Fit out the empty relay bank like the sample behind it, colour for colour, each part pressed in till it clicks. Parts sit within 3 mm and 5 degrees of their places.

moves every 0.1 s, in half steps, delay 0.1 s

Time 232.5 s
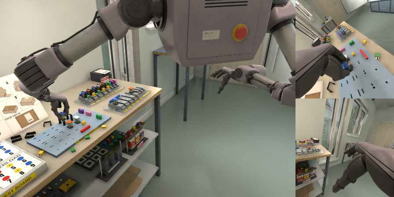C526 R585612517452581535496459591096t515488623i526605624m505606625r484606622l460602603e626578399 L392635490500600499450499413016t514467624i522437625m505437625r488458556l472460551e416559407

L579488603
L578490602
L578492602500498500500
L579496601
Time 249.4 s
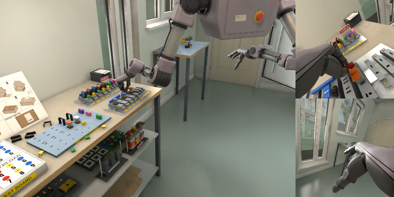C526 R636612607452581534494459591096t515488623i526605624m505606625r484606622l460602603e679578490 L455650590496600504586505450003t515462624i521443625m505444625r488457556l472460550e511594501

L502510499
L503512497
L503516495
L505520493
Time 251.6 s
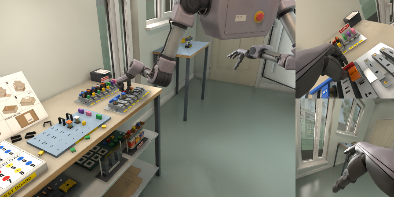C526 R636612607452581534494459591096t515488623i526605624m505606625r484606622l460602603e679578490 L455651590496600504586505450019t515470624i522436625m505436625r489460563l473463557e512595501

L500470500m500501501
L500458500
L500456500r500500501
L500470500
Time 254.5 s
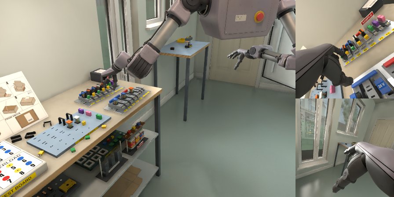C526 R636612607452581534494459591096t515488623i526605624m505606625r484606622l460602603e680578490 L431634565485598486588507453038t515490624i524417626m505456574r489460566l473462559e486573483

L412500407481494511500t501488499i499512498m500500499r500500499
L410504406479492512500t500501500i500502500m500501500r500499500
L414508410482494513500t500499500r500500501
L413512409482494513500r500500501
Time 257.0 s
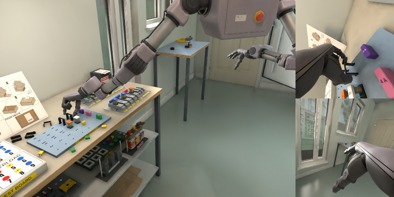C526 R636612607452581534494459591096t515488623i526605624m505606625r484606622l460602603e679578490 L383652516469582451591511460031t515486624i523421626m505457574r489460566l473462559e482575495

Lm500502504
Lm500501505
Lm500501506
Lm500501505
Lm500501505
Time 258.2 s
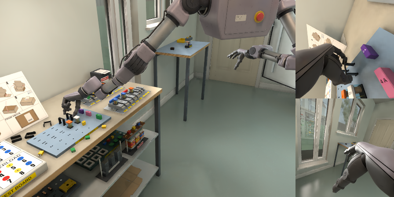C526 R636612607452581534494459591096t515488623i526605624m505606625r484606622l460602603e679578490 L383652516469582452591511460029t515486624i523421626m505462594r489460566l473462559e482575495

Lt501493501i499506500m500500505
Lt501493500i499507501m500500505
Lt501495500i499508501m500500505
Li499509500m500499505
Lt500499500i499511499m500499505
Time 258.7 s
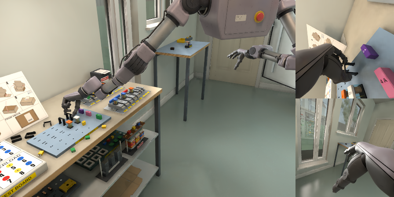C526 R636612607452581534494459591096t515488623i526605624m505606625r484606622l460602603e679578490 L383652516469582451591511460020t516480624i523429627m505461601r489460566l473462559e482575495

Lt500498500i499511498m500499505
Lt501496500i499512498m500499505
Lt501493499i499512497m500499505
Lt502490499i499513497m500498505
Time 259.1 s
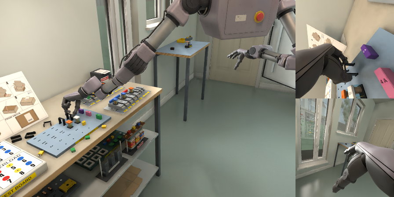C526 R636612607452581534494459591096t515488623i526605624m505606625r484606622l460602603e679578490 L383652516469582452591511460020t516483625i522436627m505460607r489460566l473462559e482575495

Lt502486498m500498505
Lt502484497m500498504
Lt502481495
hold
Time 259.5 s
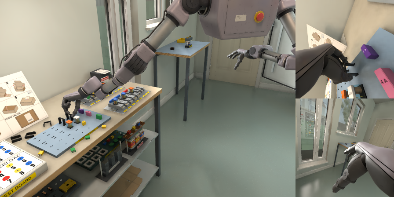C526 R636612607452581534494459591096t515488623i526605624m505606625r484606622l460602603e679578490 L383652516469582452591511460020t516481625i522435627m505457613r489460566l473462559e482575495

L500498500t499497500
L500486500t500497500m500499501
L501468502500498500500m500499502
L512444511t500494501
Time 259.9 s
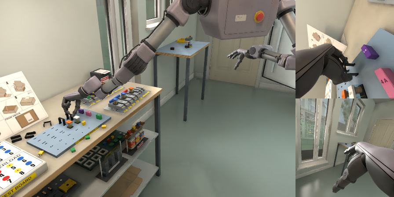C526 R636612607452581534494458591096t515488623i526605624m505606625r484606622l460602603e679578490 L383650517469582452591511460022t516484625i522437627m505457614r489460566l473462559e481573492

L529428528t500490501
L555426550t501486500
L576436569
L589450582
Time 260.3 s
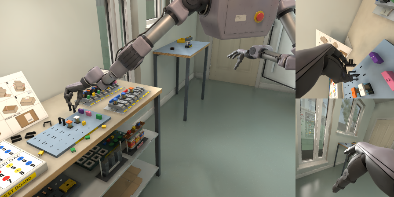C526 R636612607452581534494459591096t515488623i526605624m505606625r484606622l460602603e679578490 L389637522469582451591512461022t515485626i522439626m505457615r489460566l473462559e477564482

L592460585499498498500
L597468588
L597476591
L596482589500498500500
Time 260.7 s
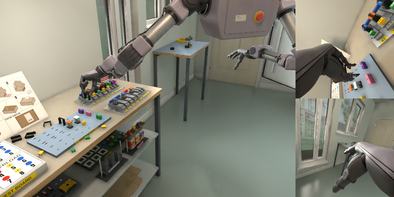C526 R636612607452581534494458591096t515488623i526605624m505606625r484606622l460602603e679578490 L408628539469582451591511461022t515485626i522438626m505457615r489460566l473462559e479566482

L598484592500496500500
L597490591
L597494591
L597500591
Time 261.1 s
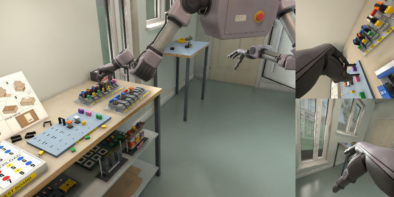C526 R636612607452581534494458591096t515488623i526605624m505606625r484606622l460602603e679578490 L431625560470582451592511463022t515485626i522438626m505457615r489460566l473462559e499589500

L599504590500498500500
L596508589
L596512589
L588522580500498500500
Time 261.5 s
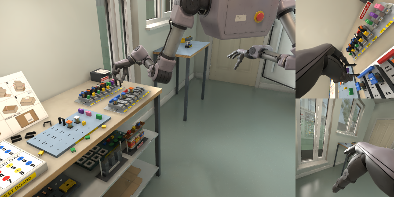C526 R636612607452581534494458591096t515488623i526605624m505606625r484606622l460602603e679578490 L449625576471582450593511464022t515485626i522438626m505457615r489460566l473462559e515596516

L578530571
L551534546
L525534523
L505524503
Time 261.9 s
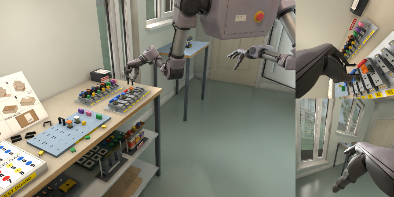C526 R636612607452581534494458591096t515488623i526605624m505606625r484606622l460602603e679578490 L465632591471582450593511465022t515485626i522438626m505457615r489460566l473462559e532598531

L500512500
hold
hold
L499500498
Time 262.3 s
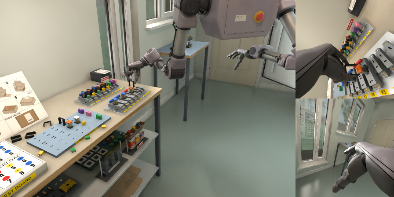C526 R636612607452581534494459591096t515488623i526605624m505606625r484606622l460602603e679578490 L465634592471582450593511464022t515485626i522438626m505457615r489460566l473462559e532598531

hold
hold
L496502501496496498500
L494504502493494498500
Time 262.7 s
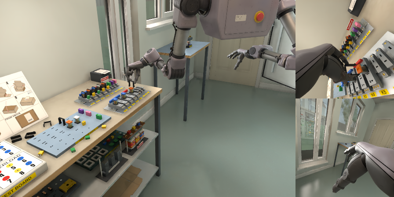C526 R636612607452581534494459591096t515488623i526605624m505606625r484606622l460602603e679578490 L465634591472581449593510465022t515485626i522438626m505457615r489460566l473462559e531598532

L493504504493494498500
L494504502495496497500
L496504501496496498500
hold
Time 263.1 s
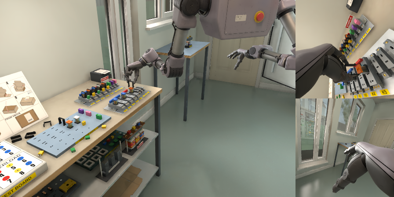C526 R636612607452581534494459591096t515488623i526605624m505606625r484606622l460602603e679578490 L464635592475579445595508468022t515485626i522438626m505457615r489460566l473462559e530596535

L500504503
L500508500
L500516500
L500522500
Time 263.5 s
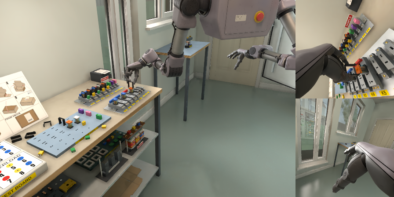C526 R636612607452581534494459591096t515488623i526605624m505606625r484606622l460602603e679578490 L464637592475579444595508469022t515485626i522438626m505457615r489460566l473462559e529596536

L500526500
L500528500
L500526500
L500520500
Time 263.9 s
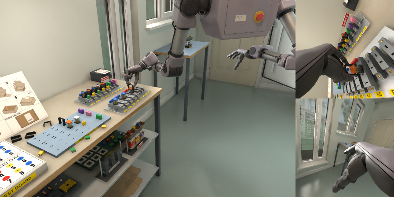C526 R636612607452581534494459591096t515488623i526605624m505606625r484606622l460602603e679578490 L464642592475579444595508469022t515485626i522438626m505457615r489460566l473462559e530596536

L500514500
L500510500
L500508500
L500506500
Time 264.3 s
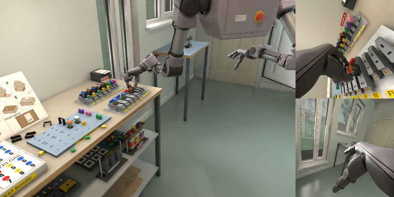C526 R636612607452581534494459591096t515488623i526605624m505606625r484606622l460602603e679578490 L464645592475579444595508469022t515485626i522438626m505457615r489460566l473462559e530596536

L500504500
L500504500t501492497m500500499
Lt501491496m500501498
Lt501489495
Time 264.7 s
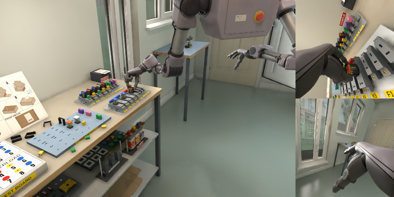C526 R636612607452581534494459591096t515488623i526605624m505606625r484606622l460602603e679578490 L464646592475579445595508469022t515485625i522438626m505457614r489460566l473462559e530596537

Lt502484494
Lt503480495
L502500499t503476497m500499501
L502504499
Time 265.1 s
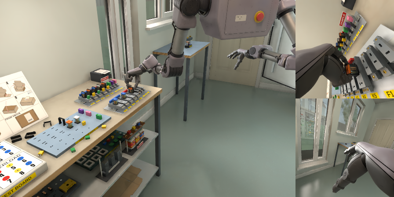C526 R636612607452581534494459591096t515488623i526605624m505606625r484606622l460602603e679578490 L464646592475579445594508468021t515483623i522437627m505458613r489460566l473462559e530596536

L502510499
L502514496t500496501m500500501
L502516496t501495501m500500502
L503520495m500500503
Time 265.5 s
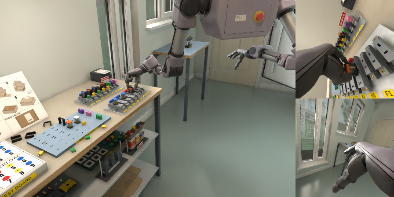C526 R636612607452581534494458591096t515488623i526605624m505606625r484606622l460602603e679578490 L464647592474579445594508468021t514485625i522438626m505459612r489460566l473462559e530596536

L506524492t502490501m500497505
Lt502486500m500494506
Lt503483499m500491508
hold
hold
